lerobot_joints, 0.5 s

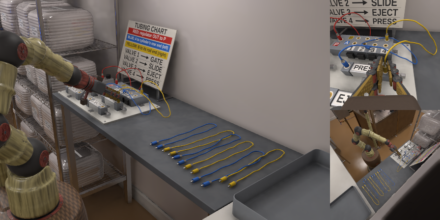R joints -43 -42 69 95 -80 25 97, 519 301 81, 82 19 -54, 22 -98 0, 12. Torso joints 38. Camera -170 -1027 635, 54 75 -39, 81 -59 0
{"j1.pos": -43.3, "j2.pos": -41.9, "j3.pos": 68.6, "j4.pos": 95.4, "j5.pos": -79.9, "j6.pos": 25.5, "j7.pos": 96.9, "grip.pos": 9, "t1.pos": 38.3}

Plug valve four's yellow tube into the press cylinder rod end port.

{"j1.pos": -43.3, "j2.pos": -40.9, "j3.pos": 67.7, "j4.pos": 95.8, "j5.pos": -78.7, "j6.pos": 25.5, "j7.pos": 95.8, "grip.pos": 5, "t1.pos": 37.9}
